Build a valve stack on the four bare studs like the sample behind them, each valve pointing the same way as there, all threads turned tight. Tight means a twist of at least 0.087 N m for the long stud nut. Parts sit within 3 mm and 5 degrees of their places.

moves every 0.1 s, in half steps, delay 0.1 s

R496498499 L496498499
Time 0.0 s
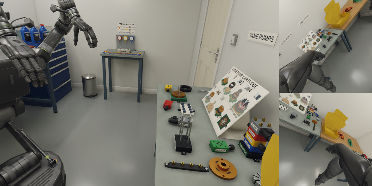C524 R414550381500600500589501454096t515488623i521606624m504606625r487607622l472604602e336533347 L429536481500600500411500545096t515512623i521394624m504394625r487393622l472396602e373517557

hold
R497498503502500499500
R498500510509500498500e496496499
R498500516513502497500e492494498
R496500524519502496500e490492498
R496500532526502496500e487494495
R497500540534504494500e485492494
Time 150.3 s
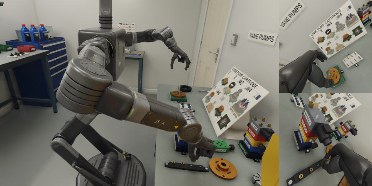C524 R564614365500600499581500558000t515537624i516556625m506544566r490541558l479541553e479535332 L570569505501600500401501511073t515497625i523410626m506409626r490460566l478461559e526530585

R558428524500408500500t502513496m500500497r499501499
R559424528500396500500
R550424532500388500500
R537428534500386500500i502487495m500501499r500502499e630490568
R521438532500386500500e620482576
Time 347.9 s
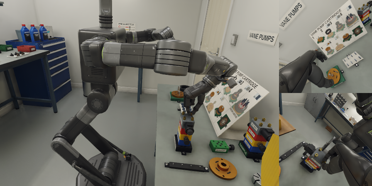C524 R563589400499600499400499499000t513537624i517555626m506545563r490543556l478542551e527524363 L570570506500600500401500511073t515497625i523410626m506409626r490460566l478461559e526529585

Rt512530485
hold
hold
R498498500500510498500
R498498500500518498500
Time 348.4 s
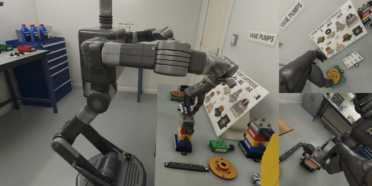C524 R563589400500600500400499500000t513537624i517555626m506545563r490543556l478542551e527524363 L570570506500600500401500511073t515497625i523410626m506409626r490460566l478461559e526529585

R498498500502524499500e492496490
R500498500502522500500t513530486i506470484
R500498500500514500500
hold
hold
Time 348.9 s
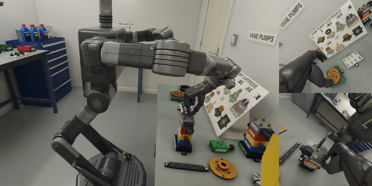C524 R563589400499600500401499515000t515536624i516555626m506545563r490543556l478542551e526524361 L570569505500600500401500511073t515497625i523410626m506409626r490460566l478461559e526529585

Rt494514492i506471484
Rt492508496
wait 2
R508496502t492509495
R502500500500500500500
hold
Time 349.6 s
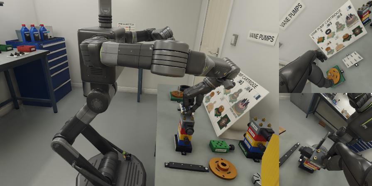C524 R561589400499600500401499515000t527555617i517550624m506545563r490543556l478542551e526524361 L570569505501600500401501511073t515497625i523410626m506409626r490460566l478461559e526529585

Ri505473485
R504498501t493509494i505475486
Ri504475487
R500498500500500500500t493508494i503476488m500500499l500500499
Rt492501498i501484493m500501497r500501498l500501498
Rt491494501i499493497
Rt489487503i495502500
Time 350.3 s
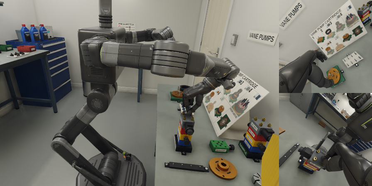C524 R561589400498600500401498516000t529552617i519548625m506545562r490544555l478542550e526524361 L570569506500600500401500511073t515497625i523410626m506409626r490460566l478461559e526529585

Ri495503500m500499502r500499502l501499502
Rt492489503i498502501m500499505r500498504l501498503
Rm500499506r500498504l501498504
R500500502i498500500r500499503
R498498501500500500500m500499503r500500502l500499502
